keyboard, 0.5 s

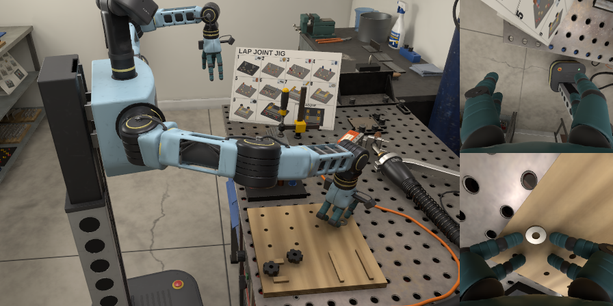R 285 766 867, -4 100 4, -68 0 -73, 32, tips 19 -24 108, 19 24 108, -19 24 109, -19 -23 109. L -75 570 1525, 0 100 0, 27 0 -96, 112, tips 19 66 131, 19 -66 131, -19 -66 131, -19 66 131. Base. Camera 777, -1 53 85, 100 1 0

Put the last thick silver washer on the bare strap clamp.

R> x30 thumb 0 8 -2 index 0 -10 -3 middle 0 -10 -3 ring 0 10 -3
